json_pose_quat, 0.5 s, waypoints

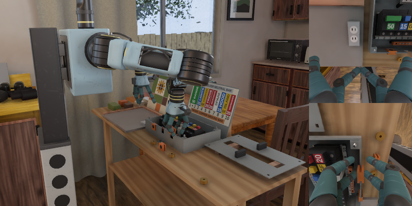R 370 -121 78, -1 8 -100, -99 -13 0, 26, tips 19 -21 131, 19 21 131, -19 13 129, -19 -13 130. L 335 171 146, 1 -1 -100, 12 -99 1, 112, tips 19 92 115, 19 -91 116, -19 -7 130, -19 7 130. Base. Camera -147 -1078 497, 39 88 -26, 91 -41 -2
{"right": {"position": [0.370, -0.121, 0.078], "rotation": [0.026, -0.751, 0.660, 0.028], "gripper": 0.026, "thumb": [0.019, -0.021, 0.131], "index": [0.019, 0.021, 0.131], "middle": [-0.019, 0.013, 0.129], "ring": [-0.019, -0.013, 0.130]}, "left": {"position": [0.335, 0.171, 0.146], "rotation": [0.003, 0.998, 0.060, 0.006], "gripper": 0.112, "thumb": [0.019, 0.092, 0.115], "index": [0.019, -0.091, 0.116], "middle": [-0.019, -0.007, 0.130], "ring": [-0.019, 0.007, 0.130]}, "base": [0.000, 0.000, 0.000]}

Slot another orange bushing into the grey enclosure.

{"right": {"position": [0.369, -0.120, 0.078], "rotation": [-0.045, -0.750, 0.658, -0.049], "middle": [-0.019, -0.003, 0.122], "ring": [-0.019, 0.004, 0.122]}, "left": {"position": [0.335, 0.173, 0.147], "rotation": [0.002, 0.998, 0.060, 0.001], "thumb": [0.019, 0.092, 0.116], "index": [0.019, -0.092, 0.115], "middle": [-0.019, -0.004, 0.129], "ring": [-0.019, 0.004, 0.129]}}
